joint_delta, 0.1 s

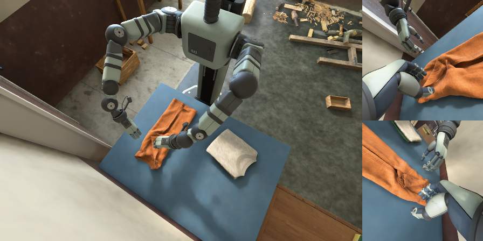R joints 111 21 45 66 16 -40 -89, 615 -103 928, 1 0 -100, 31 95 0, 34, tips 13 16 105, 18 62 106, 3 62 105, -11 63 102. L joints 119 12 22 77 -16 -26 -59, 599 57 925, 3 -9 -100, -42 90 -9, 32, tips 12 -17 105, 18 -62 105, 3 -62 105, -10 -62 102. Torso joints 710. Base. Camera 714 271 1748, -30 -23 -93, -52 86 -5

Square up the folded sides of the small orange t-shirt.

R500500500500500500500499t500500500i500500500m500500500r500499500 L472495510492478517484501t500500500i500500500m500500500r500500500 B500500500
